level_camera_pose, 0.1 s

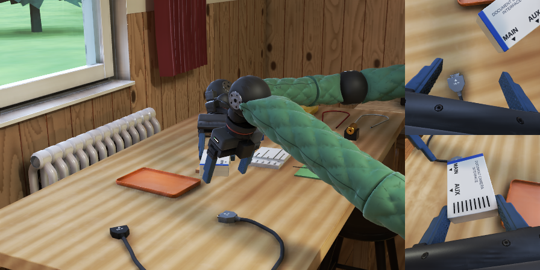R 30 453 1368, -8 58 -81, -100 -1 10, 70. L 44 440 1202, -24 91 33, 82 0 57, 91. Camera 539, 0 28 96, 100 2 0
R507613592492558419400499510070 L511610550476591533582500557091

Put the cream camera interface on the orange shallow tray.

R507613592492558419400499510060 L510606555482591538590500543096
